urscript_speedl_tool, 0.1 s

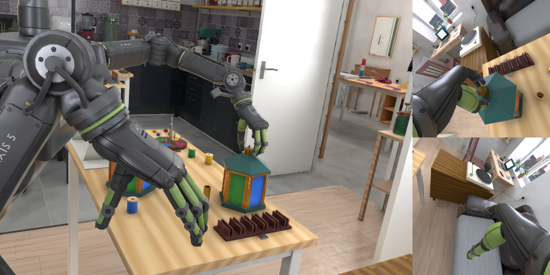R -46 254 443, 0 100 0, 100 0 4, 96, tips 15 -12 123, 21 106 124, 4 106 125, -13 107 122, -28 104 102. L 173 373 1161, 1 100 -2, -68 2 73, 38, tips 15 -20 124, 24 -73 126, 6 -73 125, -10 -40 62, -21 -39 56. Base. Camera 1356, 3 29 96, 99 -10 0

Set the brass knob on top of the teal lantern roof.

speedl(in_tool([0.000, 0.000, 0.000, 0.00, 0.00, 0.00]), a=5) # right
rq_move(0) # right
set_thumb([0.000, 0.000, 0.000]) # right
set_index([0.000, 0.000, 0.000]) # right
set_middle([0.000, 0.000, 0.000]) # right
set_ring([0.000, 0.000, 0.000]) # right
set_little([0.000, 0.000, 0.000]) # right
speedl(in_tool([0.001, -0.001, -0.016, 0.00, 0.00, 0.00]), a=5) # left
rq_move(155) # left
set_thumb([0.000, 0.000, 0.000]) # left
set_index([0.000, 0.000, 0.000]) # left
set_middle([0.000, 0.000, 0.000]) # left
set_ring([0.000, 0.000, 0.000]) # left
set_little([-0.005, 0.000, 0.014]) # left
set_base([0.000, 0.000, 0.00])
